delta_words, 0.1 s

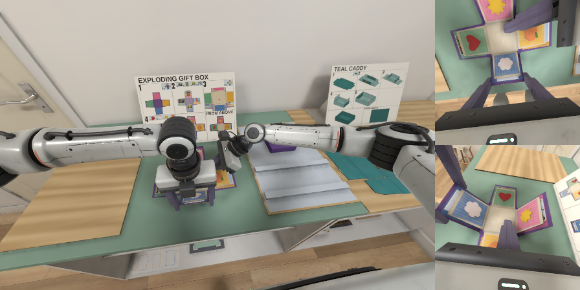R -63 486 332, -71 70 -9, -14 -1 99, 0. L -69 439 196, 0 100 -1, 99 0 14, 89. Base. Head -10 45. Camera 505, 0 71 71, 100 0 0

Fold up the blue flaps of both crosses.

R down 6 tipright 1 L right 0 tipaway 0 open 37 B500500500
